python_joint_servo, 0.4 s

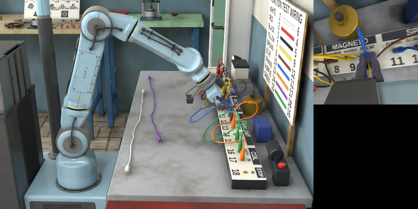R joints -5 9 3 112 -22 21 16, 583 49 50, 66 0 -75, 0 -100 0, 10. Torso joints 275. Base. Camera 412 -1302 597, -5 92 -38, 100 4 -1
arm.servo_j([-0.083, 0.159, 0.046, 1.961, -0.382, 0.367, 0.272])
arm.gripper.move(0.010)
torso.move(0.275)
base.move(0.000, 0.000, 0.000)

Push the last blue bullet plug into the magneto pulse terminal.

arm.servo_j([-0.080, 0.160, 0.049, 1.957, -0.378, 0.375, 0.264])
arm.gripper.move(0.021)
